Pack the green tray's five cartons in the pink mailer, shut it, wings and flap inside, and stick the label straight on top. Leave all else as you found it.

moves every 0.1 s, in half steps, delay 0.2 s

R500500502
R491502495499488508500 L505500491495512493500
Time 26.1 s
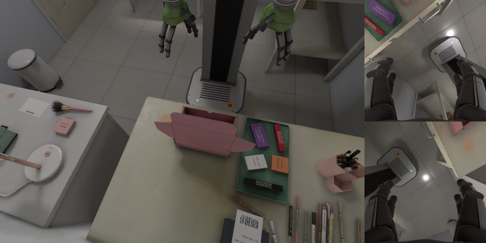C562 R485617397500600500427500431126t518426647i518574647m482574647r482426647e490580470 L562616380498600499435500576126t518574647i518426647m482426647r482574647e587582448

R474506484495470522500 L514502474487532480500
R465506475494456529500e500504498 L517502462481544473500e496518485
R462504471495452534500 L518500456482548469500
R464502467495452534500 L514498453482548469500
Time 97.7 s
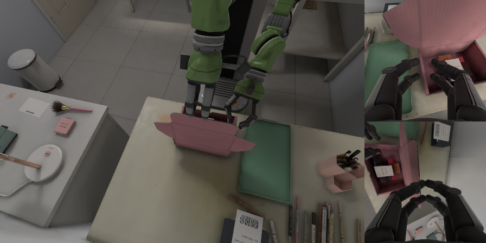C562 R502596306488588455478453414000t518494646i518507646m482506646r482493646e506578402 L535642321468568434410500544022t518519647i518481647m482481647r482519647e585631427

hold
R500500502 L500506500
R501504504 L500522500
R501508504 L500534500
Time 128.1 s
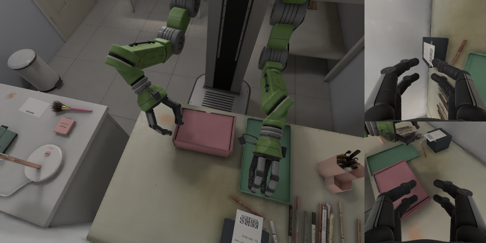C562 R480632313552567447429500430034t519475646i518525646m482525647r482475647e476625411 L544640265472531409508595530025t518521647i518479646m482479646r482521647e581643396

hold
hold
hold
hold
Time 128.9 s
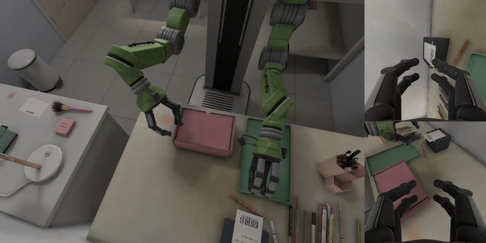C562 R480632313552567447429500430034t519475646i518525646m482525647r482475647e476625409 L544640265472531409508595530025t518521647i518479646m482479646r482521647e581643394

L500500500
L496516485
L490538470
L485550460
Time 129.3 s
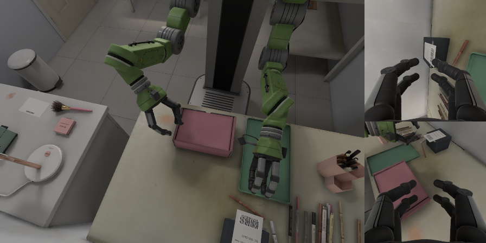C562 R480632313552567447429500430034t519475646i518525646m482525647r482475647e476625409 L544640265472531409508595529025t518521647i518479646m482479646r482521647e581643394

L485550458500502498500
L487538458
L487526460
L489514464
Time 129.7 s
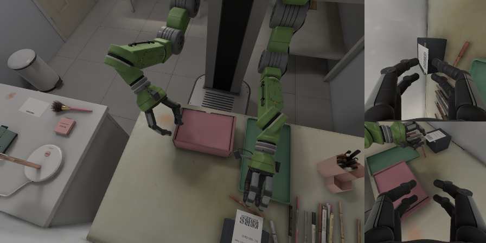C562 R480632313552567447429500430034t519475646i518525646m482525647r482475647e476625409 L541650257472531409509595530025t518521647i518479646m482479646r482521647e579642388

L492504473
L496500485
L499498496
hold
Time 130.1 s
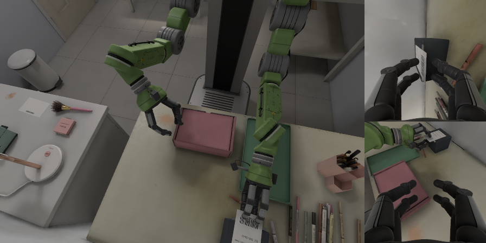C562 R480632313552567447429500430034t519475646i518525646m482525647r482475647e476625409 L539653249472531409509595530025t518521647i518479646m482479646r482521647e577639381

hold
Lt500498500i500501500m500501500r500498500
Lt500495500i500505500m500504500r500495500
Lr500495500
Lt500495500i500505500m500504500r500495500
Lt500495500i500505500m500504500r500494500
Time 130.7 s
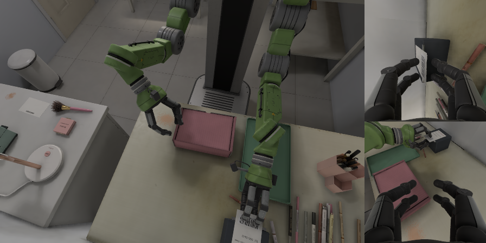C562 R480632313552567447429500430034t519475646i518525646m482525647r482475647e476625409 L539653249472531409509595530022t518519647i518481646m482481646r482519647e577638380

Lt500495500i500505500m500504500r500494500
Lt500495500i500505500m500504500r500494500
Lt500495500i500505500m500504500r500494500
Lt500495500i500505500m500504500r500494500
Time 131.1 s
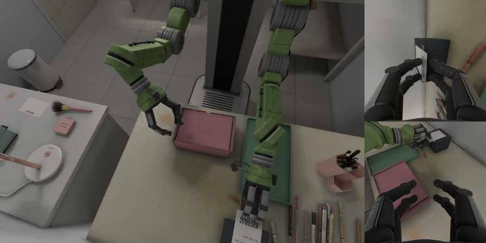C562 R480632313552567447429500430034t519475646i518525646m482525647r482475647e476625409 L539653249472531409509595530009t518512647i518487647m482485646r482513647e577638380

Lt500495500i500505500m500504500r500494500
Li500505500m500505500
L501486506502498500500i500500499m500505500
L505472511506498499500t500497498i500506497m500504498r500495497
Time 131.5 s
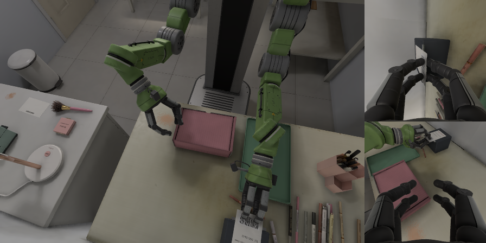C562 R480632313552567447429500430034t519475646i518525646m482525647r482475647e476625409 L539653249472531409509595530000t518507647i518491647m482490646r482506647e577638380

L508458519510500497500t500493496i500511495m500507496r500489494
L510448530515500496500t500491495i500515494m500511494r500484492
L509436536517500494500i500514494r500486493
L509428540519500494500i500513494
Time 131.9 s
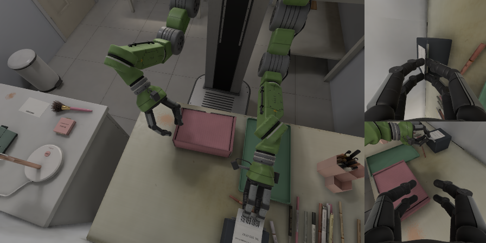C562 R480632313552567447429500430034t519475646i518525646m482525647r482475647e476625409 L540649251473535410510594534000t518506647i518492646m482492646r482505647e577638381

L504432543515500496500m500512495r500488494
L498442548508500497500t500491496
L488448563504498499500
L475452579504498499500
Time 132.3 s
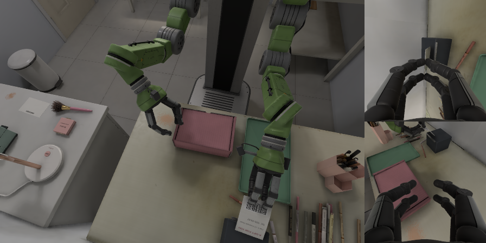C562 R480632313552567447429500430034t519475646i518525646m482525647r482475647e476625409 L541636259474546415513589544000t518505646i518494646m482492646r482504646e577636381

L463460592506498499500
L457468597506498499500
L452478601506498499500
L448486600504498499500
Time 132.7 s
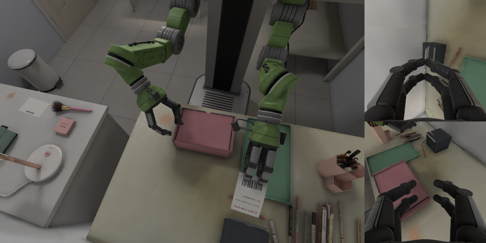C562 R480632313552567447429500430034t519475646i518525646m482525647r482475647e476625409 L537626274476549416514587547000t518505646i518494646m482492646r482504646e576636388

L448494602504496499500
L448500602506496499500
L448506602e495508540
L446510600504498499500e495510536
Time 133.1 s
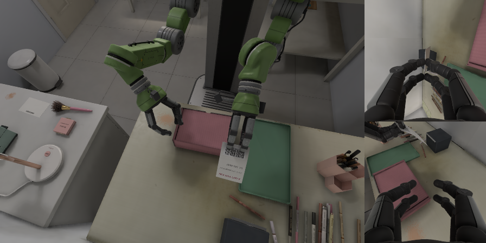C562 R480632313552567447429500430034t519475646i518525646m482525647r482475647e476625409 L527623295478552417514585550000t518505646i518494646m482492646r482504646e574637398

L449514594506496499500e494506531
L452516586506496499500e495500526
L460516569e495500520
L469512550504498501500e494502511
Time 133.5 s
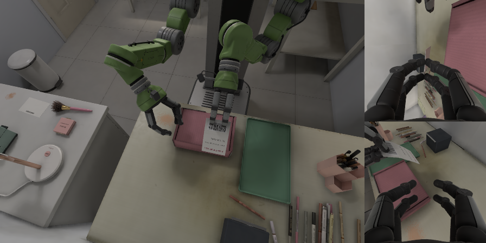C562 R480632313552567447429500430034t519475646i518525646m482525647r482475647e476625409 L516625316481555419513583554000t518505646i518494646m482492646r482504646e573639406

L482506530e496500503
Le498500500
hold
hold
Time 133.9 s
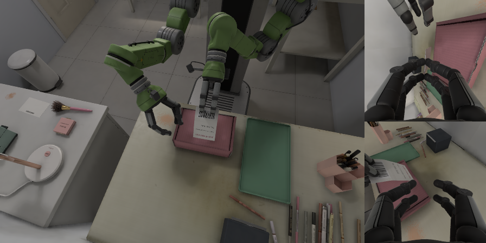C562 R480632314552567447429500430034t519475646i518525646m482525647r482475647e476625409 L510627327482557420512582556000t518505646i518494646m482492646r482504646e572639410

R508502501500498500500t500501500i500499500m500498500r500502500 L502512500
R512508500500496500500t500504500i500496500m500495500r500506500 L502526500501502504500
R514512498500494500500 L502532500
R515512496t500504500i500496500m500495500r500506500 L502528500501500504500
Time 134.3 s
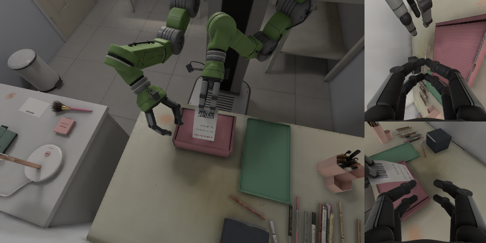C562 R481632313552567447429500429034t519475646i518525646m482525647r482475647e476625409 L509628327482557420512582556000t518505646i518494646m482492646r482504646e572639410

R515512496500496500500t500504500i500496500m500495500r500506500 L502524502
R516512498500494500500t500504500i500496500m500495500r500506500 L501520506
R521512497500492500500t500504500i500496500m500495500r500506500 L502522512504500499500
R525514497500492500500t500504500i500496500m500495500r500506500 L506524519508500499500
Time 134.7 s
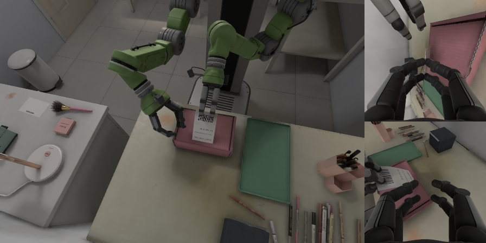C562 R483635312554567449432500427024t519480646i518520646m482519647r482482647e476626409 L510635327480558421510582557000t518505646i518494646m482492646r482504646e575641412

R527514496500492500500t500504500i500496500m500495500r500506500 L506526519510500497500
R529514494500492500500t500504500i500496500m500495500r500506500 L504526517512500498500
R531512494500492500500t500504500i500496500m500495500r500506500 L503526510514500498500
R533514494500492500500t500504500i500496500m500495500r500505500 L503524506515500496500
